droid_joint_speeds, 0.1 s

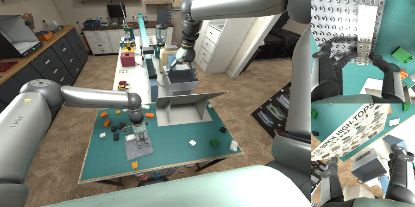R joints 132 20 -138 78 -69 44 81, 621 -239 351, 0 -1 -100, 53 85 0, 126, tips 0 -75 145, 23 74 147, 0 74 147, -23 74 147. L joints 88 15 -112 103 -68 -7 6, 438 39 42, -1 0 -100, 99 16 -1, 24, tips 0 23 144, 23 -81 144, 0 -19 146, -23 -81 144. Torso joints 851. Base. Camera 133 -13 694, 64 -10 -76, -15 -99 0

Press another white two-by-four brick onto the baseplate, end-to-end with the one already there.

[0.00, 0.00, 0.00, -0.01, 0.00, 0.00, 0.00, 0.00, 0.000, 0.000, 0.000, 0.000, 0.000, 0.000, 0.000, 0.000, 0.000, 0.000, 0.000, 0.000, -0.01, -0.02, 0.00, 0.01, 0.00, -0.02, 0.03, 0.92, 0.000, 0.000, 0.000, 0.000, 0.000, 0.000, 0.000, 0.000, 0.000, 0.000, 0.000, 0.000, 0.000, 0.000, 0.000, 0.00]
